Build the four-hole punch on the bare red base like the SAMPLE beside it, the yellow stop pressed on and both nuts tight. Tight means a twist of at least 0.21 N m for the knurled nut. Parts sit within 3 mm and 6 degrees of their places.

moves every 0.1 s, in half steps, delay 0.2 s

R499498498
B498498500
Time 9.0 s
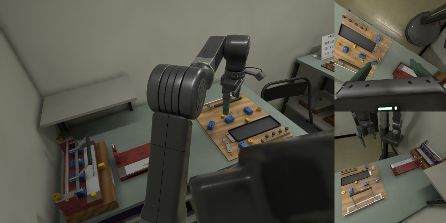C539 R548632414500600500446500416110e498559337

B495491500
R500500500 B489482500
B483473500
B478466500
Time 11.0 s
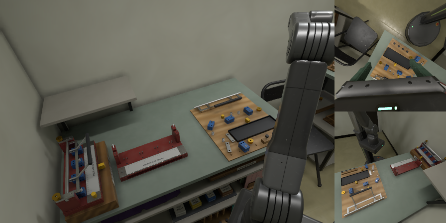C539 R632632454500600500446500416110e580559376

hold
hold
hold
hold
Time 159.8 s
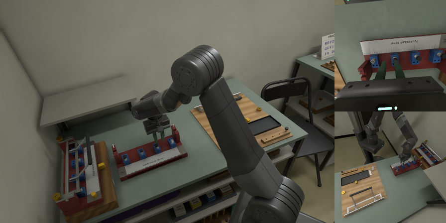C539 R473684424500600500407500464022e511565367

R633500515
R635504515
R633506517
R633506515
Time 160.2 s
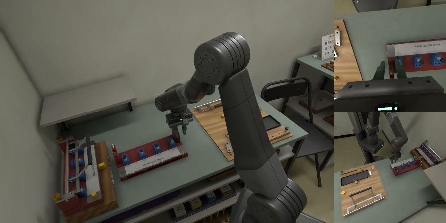C539 R499682427499600500407499464028e525558367

R633506515
R635506515
R635506517
R635506515
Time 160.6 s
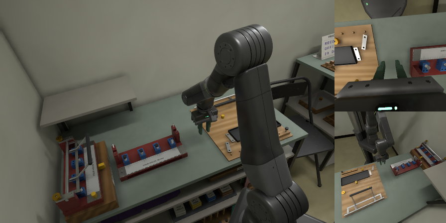C539 R528683431499600500407499464028e538556370

R633506517
R633508517
R635508517
R635506517
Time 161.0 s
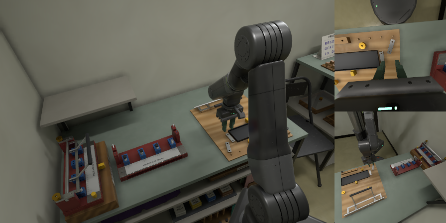C539 R556685435499600500407499464028e550555374

R635506517
R633506517
R633506517
R635506517
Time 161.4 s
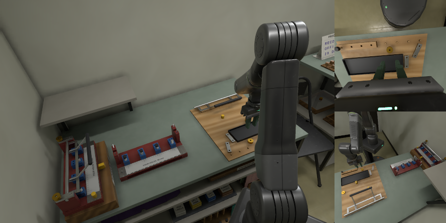C539 R585686438499600500407499464028e563558380

R633508517
R627510515
R609514514
R586522511
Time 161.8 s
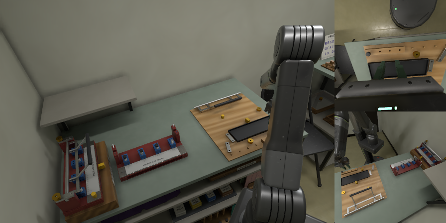C539 R613688442499600500407499464028e578563385

R554530508
R529532502
R511520499
hold
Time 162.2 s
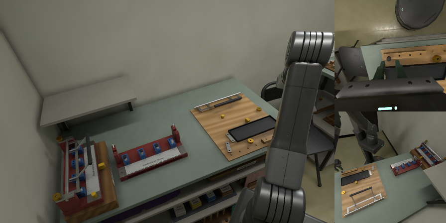C539 R629694444499600500407499464028e589570391

hold
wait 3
R496498501
R494498500
hold
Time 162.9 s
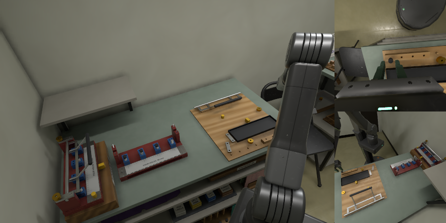C539 R630695444500600500407500464028e590571392

hold
hold
R501514498
R501526498
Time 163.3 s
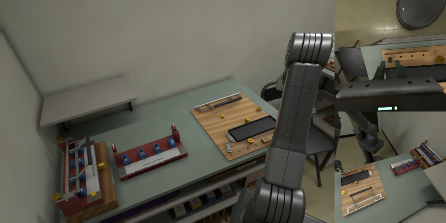C539 R630695444500600500407500464028e589571392

R499530498
R498522499
R498512499
hold
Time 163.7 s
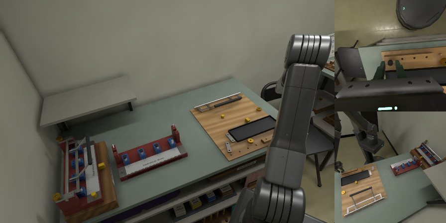C539 R630700444500600500407500464028e591573394

hold
R499498498500498500472
hold
hold
hold
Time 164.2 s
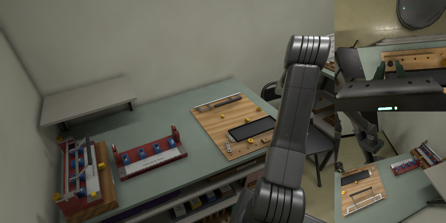C539 R630701444500600500407500463028e591574395

hold
hold
hold
hold
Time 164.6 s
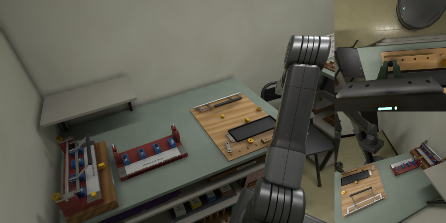C539 R630701444500600500407500463014e591574395

R498474499
R494448498
R472432496
R445434494
R409450491
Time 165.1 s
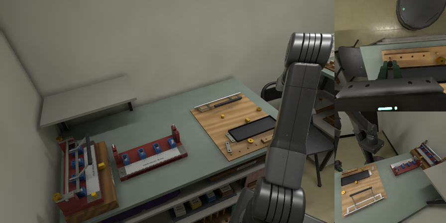C539 R629694444500600500407500463013e590571392

R381472487
R367486485
R366488487
R366490487
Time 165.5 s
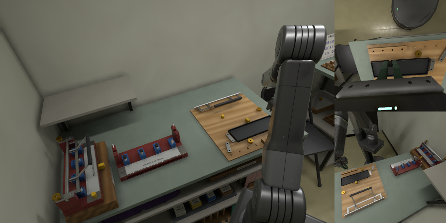C539 R608686442500600500407500463013e578563385

R366490487
R367490485
R367488485
R366488487
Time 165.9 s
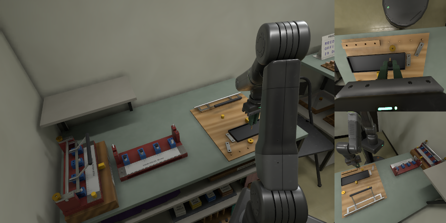C539 R580683439500600500407500463013e564558379

R366490487
R366490487
R366490487
R366488487
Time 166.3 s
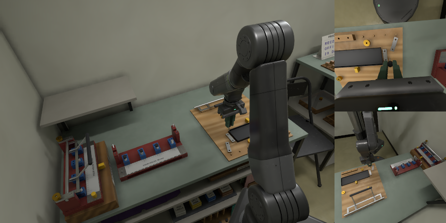C539 R552681437500600500407500463013e551555374

R366490487
R366490487
R366490487
R368488488
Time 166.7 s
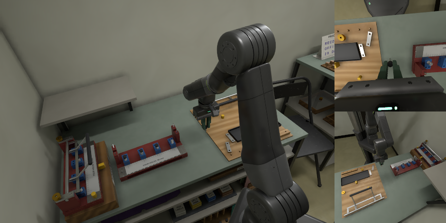C539 R523679434500600500407500463013e539555370

R374492487
R391500488
R411510490
R441522495
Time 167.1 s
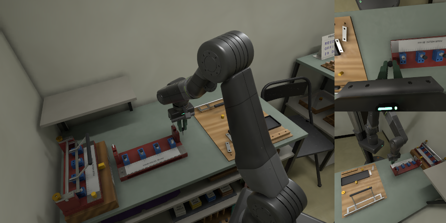C539 R496678431500600500407500463013e527558368

R468528497
R488518498
hold
hold
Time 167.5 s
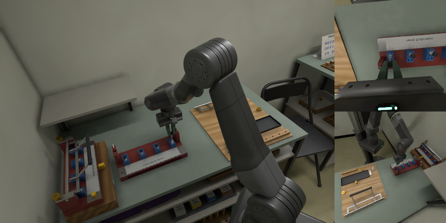C539 R484683430500600500407500463013e519562370

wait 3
R503498497
R505498497
hold
hold
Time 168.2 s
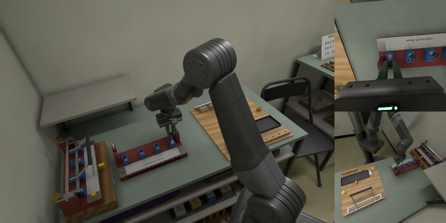C539 R485683430500600500407500463013e519562370

hold
R501502498
R501504498
R499508498
R501508498
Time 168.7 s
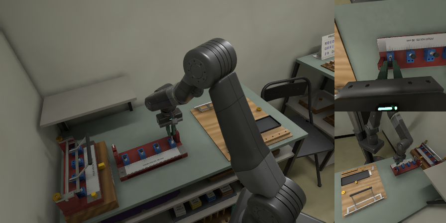C539 R485683430500600500407500463013e519562370

R501510498
R501510498
R501510498
R501510498
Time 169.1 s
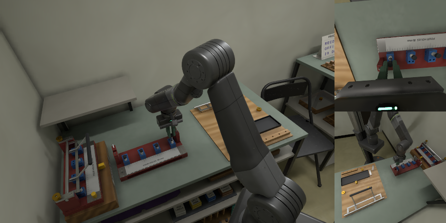C539 R485685430500600500407500463013e518563371

R502510499
R501510498
R501508498
R501508498
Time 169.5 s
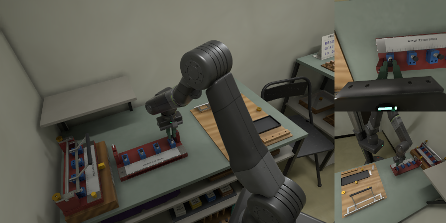C539 R485688430500600500407500463013e517564372

R502510499
R502510499
R501510498
R501510498
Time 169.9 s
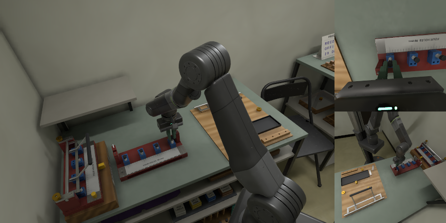C539 R485690430500600500407500463013e516565373

R501510498
R501508498
R501506498
hold
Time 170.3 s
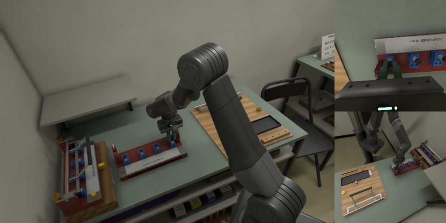C539 R485693430500600500407500463013e515566374

hold
R501500496500502500510
R501500496500502500509
hold
hold
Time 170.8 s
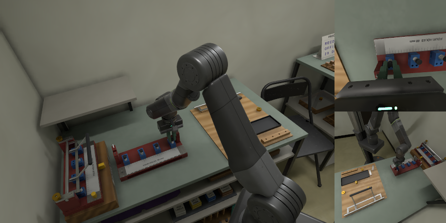C539 R485693430500600500407500464013e515567374

hold
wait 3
R504478501
R509454505
R525440516
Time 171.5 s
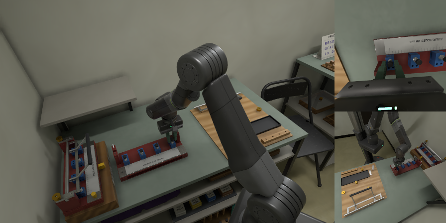C539 R485693430500600500407500464022e515567374

R543440530500500500504
R567456547
R588478562
R598500569
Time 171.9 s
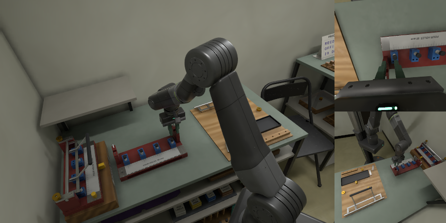C539 R490682434500600500407500464022e521562372

R598514569
R596522569
R596526569
R599526567
